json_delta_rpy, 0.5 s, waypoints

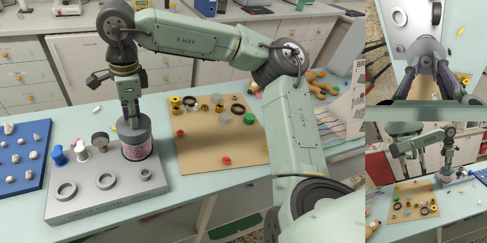R 609 253 180, 0 0 -100, 100 4 0, 26. Base. Camera 192 255 558, 68 -24 -69, -28 -96 5

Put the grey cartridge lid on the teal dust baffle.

{"arm": {"position": {"x": -0.5, "y": -0.1, "z": -11.2}, "grip": 0.19}}
